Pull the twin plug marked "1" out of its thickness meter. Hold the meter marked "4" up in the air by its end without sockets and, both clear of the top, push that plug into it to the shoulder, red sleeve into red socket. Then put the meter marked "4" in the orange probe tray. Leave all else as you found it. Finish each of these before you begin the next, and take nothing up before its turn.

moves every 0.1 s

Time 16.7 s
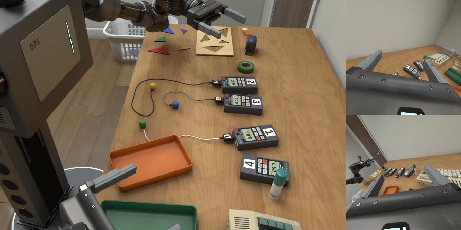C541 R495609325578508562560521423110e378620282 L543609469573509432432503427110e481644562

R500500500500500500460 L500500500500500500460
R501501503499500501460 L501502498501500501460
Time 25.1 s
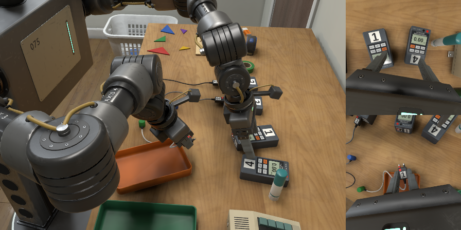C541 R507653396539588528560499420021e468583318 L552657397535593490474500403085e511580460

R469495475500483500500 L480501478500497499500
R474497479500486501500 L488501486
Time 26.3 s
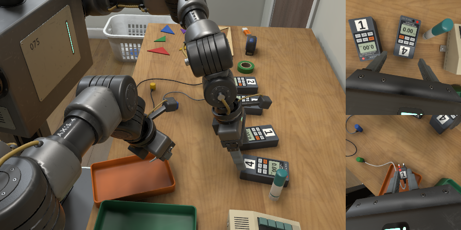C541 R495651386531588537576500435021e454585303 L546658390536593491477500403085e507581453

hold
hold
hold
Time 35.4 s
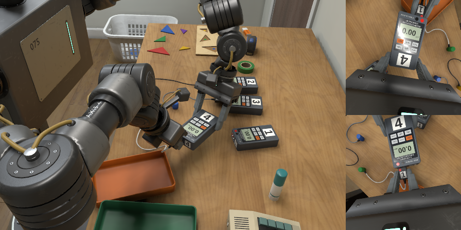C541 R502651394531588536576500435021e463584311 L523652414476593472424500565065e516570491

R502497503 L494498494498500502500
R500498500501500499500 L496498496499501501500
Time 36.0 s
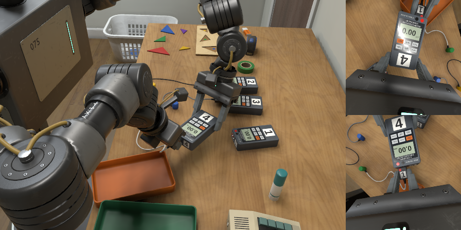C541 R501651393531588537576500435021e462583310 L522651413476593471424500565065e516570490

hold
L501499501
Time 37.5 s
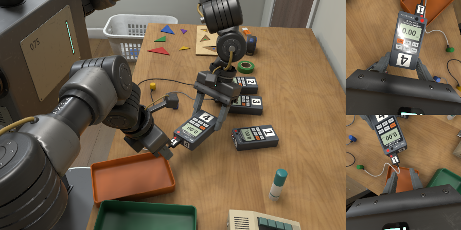C541 R495647382535590527560501420034e455577306 L523651413476593472424500565065e516570490

R487511473498520504500
R486511473498520504500e493493497
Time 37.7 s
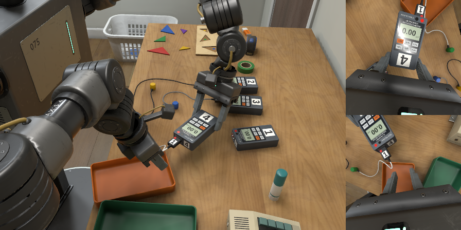C541 R492650376536591521547501412034e454576304 L523651413476593472424500565065e516570490

R487511475498519503500e494488500
R492515480498515502500e498491502
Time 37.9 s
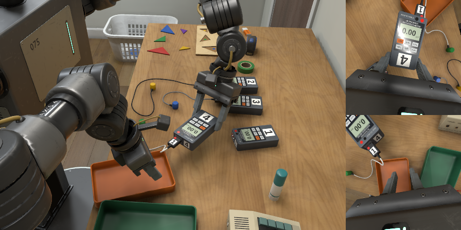C541 R490652371537592515535501406034e452574304 L523651413476593472424500565065e516570490

R498521487498511502500e505504502
R505526495
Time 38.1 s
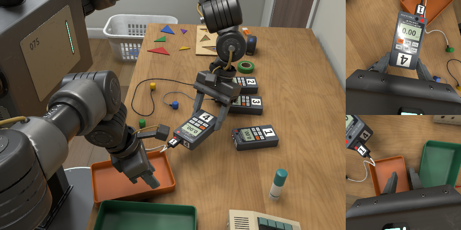C541 R490657369536593511529500404034e453575304 L522651413476593472424500565065e516570490

R509529500499502501500 L500500500
R510527502
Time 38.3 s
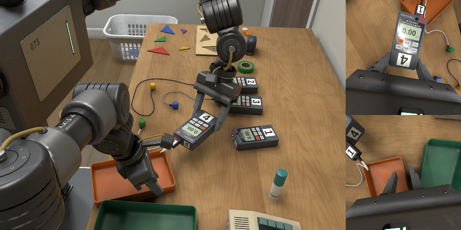C541 R492663369536593511528500404034e455579305 L523651413476593472424500565065e516570490

R508522502
R506516502
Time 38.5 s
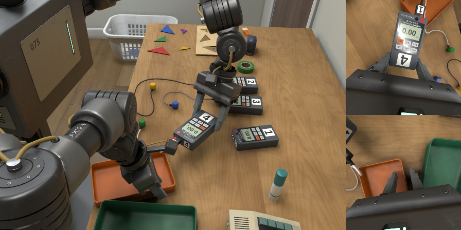C541 R494667369536593510529500404034e457584306 L523651413476593472424500565065e516570490

R504509502
R501504501
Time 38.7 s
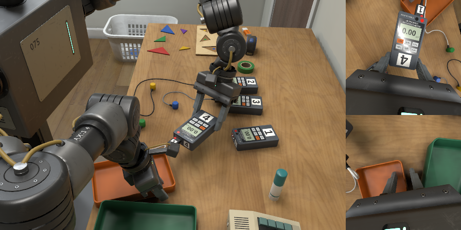C541 R494669370536593510529500404034e458586306 L523651413476593472424500565065e516570490

hold
hold
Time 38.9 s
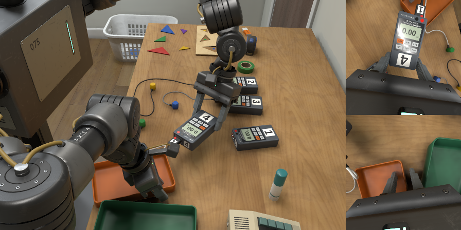C541 R494669370536593510529500404034e458586306 L523651413476593472424500565065e516570490

R500499500500500500466
hold
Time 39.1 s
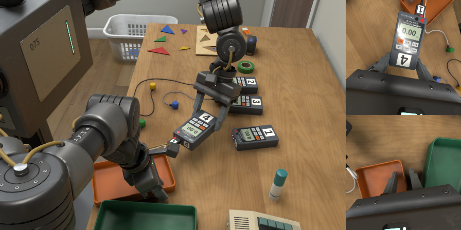C541 R494669370536593510529500404031e458586306 L522651413476593472424500565065e516570490

hold
hold
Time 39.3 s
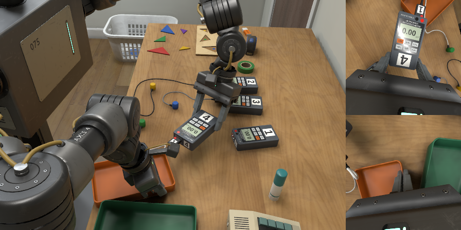C541 R494669370536593510529500404003e458586306 L523651413476593472424500565065e516570490

hold
hold
R500500501 L500499500499501501500
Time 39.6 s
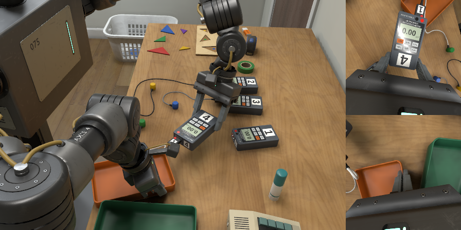C541 R494669370536593510528500404002e458586306 L523651413476593472424500565065e516570490

R501500502 L500499499499503501500
R503500504 L501499499500506500500
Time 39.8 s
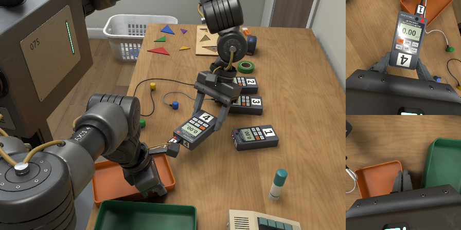C541 R494669370536593510529500404002e458586306 L523651413475593472425500566065e516570490

R507500506500499500500 L503499497500512500500
R509500509500498500500 L503499495500517500500
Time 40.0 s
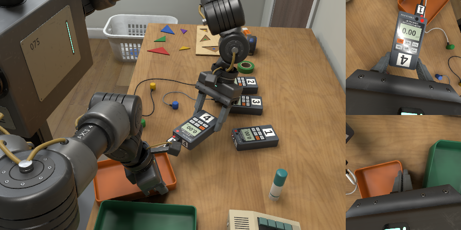C541 R495669371536593510529500404002e459586307 L523651412474593473428500570065e516569487

R511500511500497500500 L504499494499519500500
R512500511500497500500 L504499495499518500500
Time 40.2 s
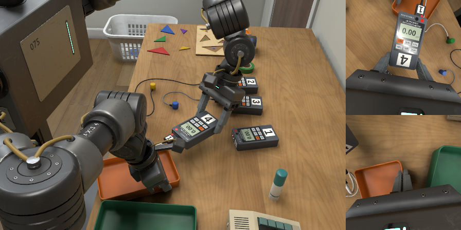C541 R498669373535593511531500405002e461586309 L524651411470593478441500581065e514568482

R512500511500497500500 L503499497500514500500
R510500511500498500500 L502499497500510500500
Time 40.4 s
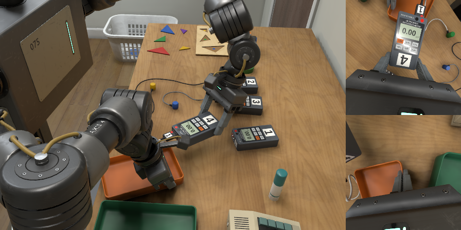C541 R500669376535593512533500406002e463587311 L525651410468593481450500587065e513567477

R507500508500498500500
R505500505
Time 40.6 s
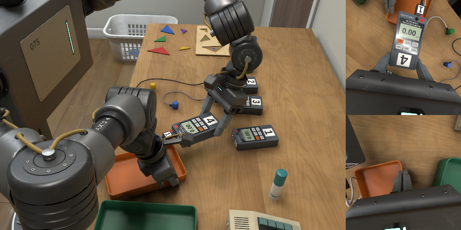C541 R502669377535593513534500406002e464587312 L525651410467593483454500589065e512567475

R503500503
hold
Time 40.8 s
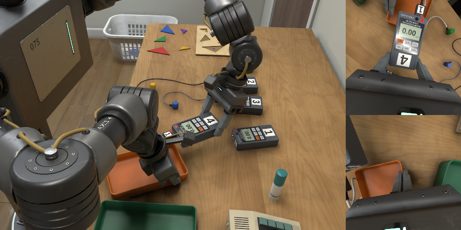C541 R503669378535593513535500406002e465587313 L525651410467593482454500589065e512567475

R500500500
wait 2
R500500500500500500528
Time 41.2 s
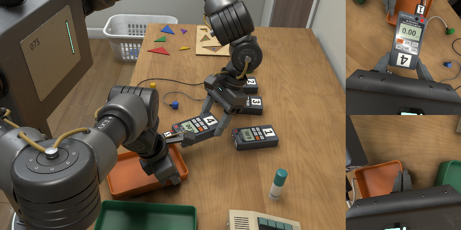C541 R503669378535593513535500406002e465587313 L525651410467593482454500589065e512567475

hold
hold
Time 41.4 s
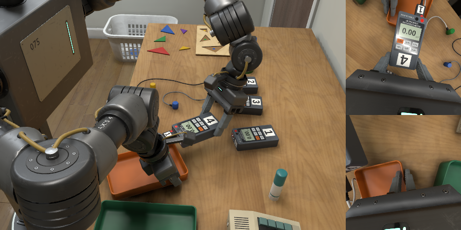C541 R503669378535593513535500406019e465587313 L525651410467593482454500589065e512567475

hold
hold
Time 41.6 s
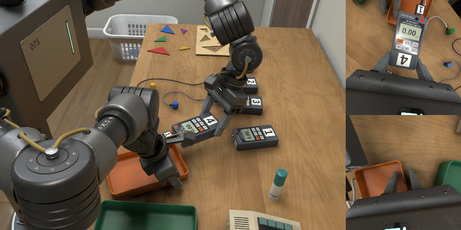C541 R503669378535593513535500406030e465587313 L525651410467593482454500589065e512567475

hold
R499498500
R497494499
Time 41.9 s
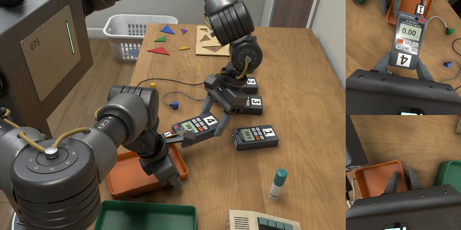C541 R503669378535593513535500406030e465587313 L525651410467593482454500589065e512567475

R495488497 L498499499500501500500
R493481493e490481493 L495499498
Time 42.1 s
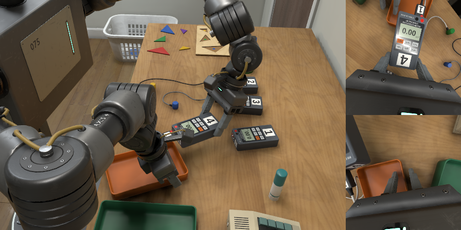C541 R502666378535593513535500406030e464585312 L525651410467593483454500589065e512567475

R490475486e483478487 L489499494500502500500
R489470477 L481498489500503501500
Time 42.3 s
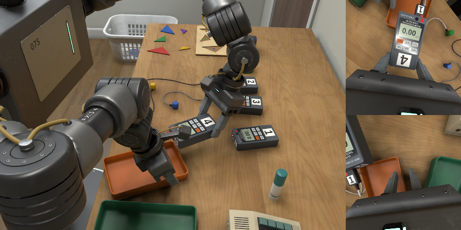C541 R500660374535593513535500406030e461580310 L522651408467593483456500590065e512567474

R488468468 L474498484500504501500
R488468462 L471498482500504500500
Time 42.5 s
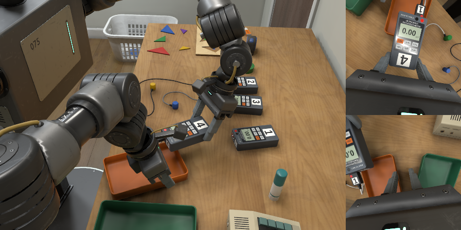C541 R497653367535593513535500406030e454577305 L517651404466593484458500591065e511567472

R488468460 L470498481500505500500
R488468461 L470497482499505501500
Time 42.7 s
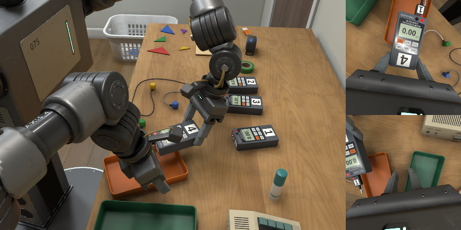C541 R495647358535593513535500406030e445574298 L511651400466593486461500592065e510566470

R489468462 L470498483499505501500
R490470463e457485483 L472499483500504501500
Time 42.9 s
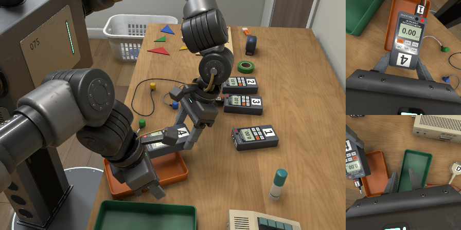C541 R493640351535593513535500406030e436572293 L505651397465593486464500593065e509566467

R491475470e463483489 L476503485500504500500
R493481478500500500500e474489493 L482507489
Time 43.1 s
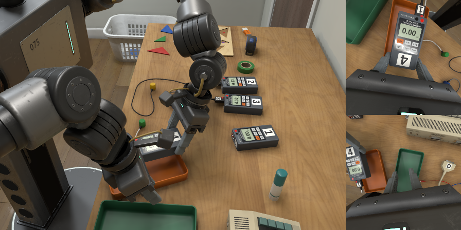C541 R491635345535593513535500406030e428569291 L500652394465593488467500594065e508567464

R496489488e487496496 L490510495
L497510498
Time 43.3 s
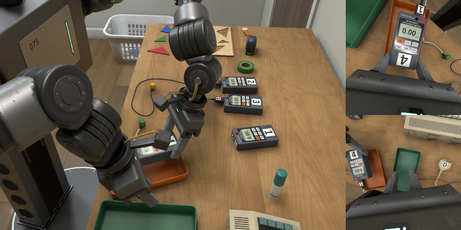C541 R490633343535593513535500406030e425568290 L498654393465593488467500594065e508568462

L500507500500501501500
hold
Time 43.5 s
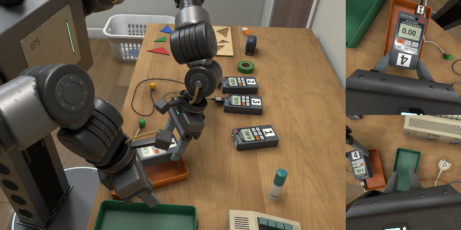C541 R491634343535593513535500406030e425568290 L498655393465593488468500595065e508569462

hold
L499499500
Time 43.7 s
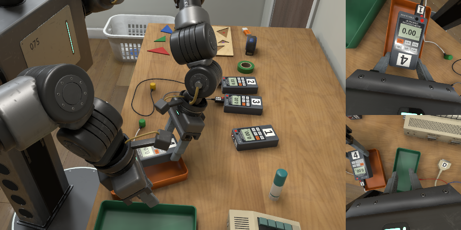C541 R491634343535593513535500406030e425568290 L498655393465593488468500595065e508569461

hold
hold
L500502500500499500500
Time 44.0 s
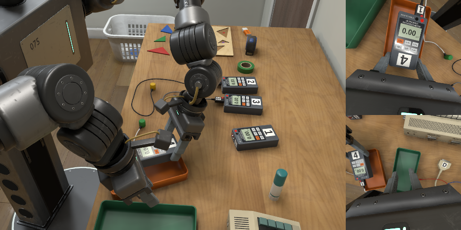C541 R491634343535593513535500406030e425568290 L498655393465593488468500595065e508569461

L499507499
L499513498500498501500
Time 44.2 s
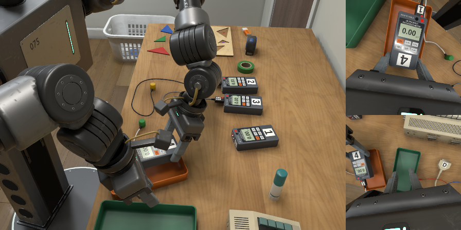C541 R491634343535593513535500406030e425568290 L498657392465593488467500594065e508570461

L499519498499498501500
L500521499
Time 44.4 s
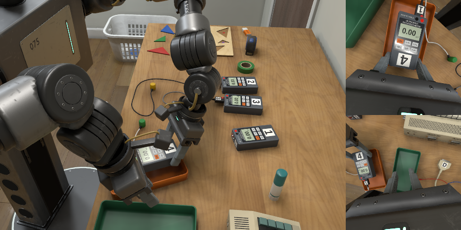C541 R491634343535593513535500406030e425568290 L498661392465593487465500594065e509573461

L500521500500499500500
L499517500
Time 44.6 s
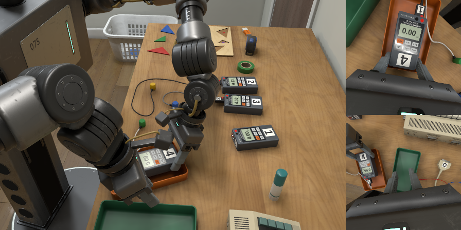C541 R491634343535593513535500406030e425568290 L498665392465593487465500594065e510576460

L499513500
L500507500
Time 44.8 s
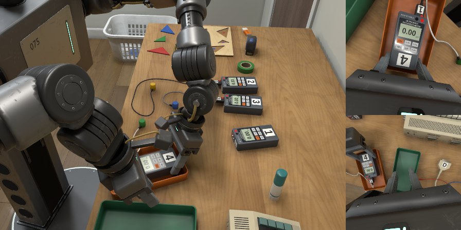C541 R491634343535593513535500406030e425568290 L498668392465593487465500594065e510578460

L500503500
L500501500
